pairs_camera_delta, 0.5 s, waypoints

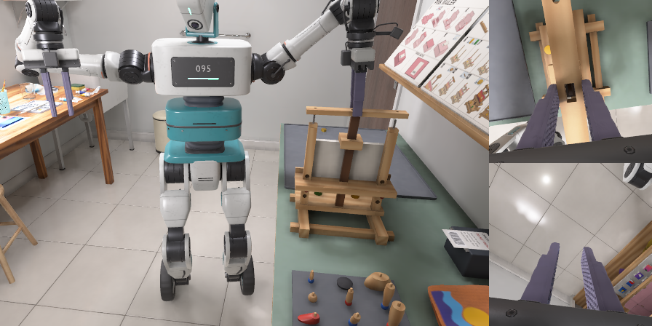R -506 -143 950, 2 95 32, 93 -13 34, 30. L 307 -146 937, 8 90 42, -11 43 -90, 31. Base. Camera 1379, 3 -90 -44

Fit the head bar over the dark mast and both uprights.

R: position x=+0 y=+0 z=+0 | L: position x=+0 y=+5 z=+2 rotation rx=+0.0 ry=+0.0 rz=+0.1 grip=-30 | base forward=+0 left=+0 turn_left=+0.0
